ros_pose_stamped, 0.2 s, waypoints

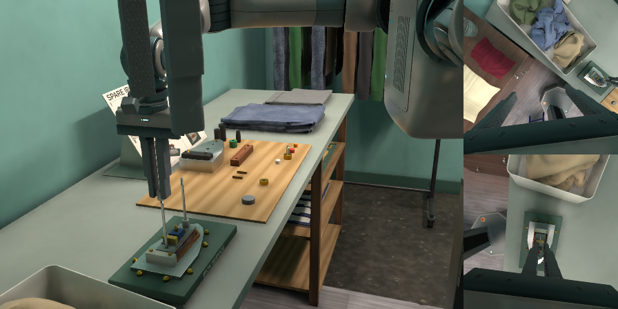R 576 70 186, 0 0 -100, 96 -27 0, 14. L 444 480 470, 0 0 -100, 50 -86 0, 128. Base. Camera 338 871 565, 11 -93 -35, -99 -10 -4
right_pose: {position: {x: 0.5764, y: 0.0704, z: 0.1858}, orientation: {x: -0.796, y: -0.606, z: 0.000, w: 0.001}}
right_gripper: {position: 0.0140}
left_pose: {position: {x: 0.4437, y: 0.4800, z: 0.4705}, orientation: {x: 0.966, y: 0.260, z: 0.000, w: 0.001}}
left_gripper: {position: 0.1280}
base: {forward: 0.0000, left: 0.0000, turn_left: 0.000}

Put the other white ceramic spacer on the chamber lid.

right_pose: {position: {x: 0.5768, y: 0.0701, z: 0.1734}, orientation: {x: -0.796, y: -0.606, z: -0.001, w: 0.001}}
right_gripper: {position: 0.0046}
left_pose: {position: {x: 0.4437, y: 0.4801, z: 0.4700}, orientation: {x: 0.966, y: 0.260, z: -0.001, w: 0.001}}
base: {forward: 0.0000, left: 0.0001, turn_left: 0.001}
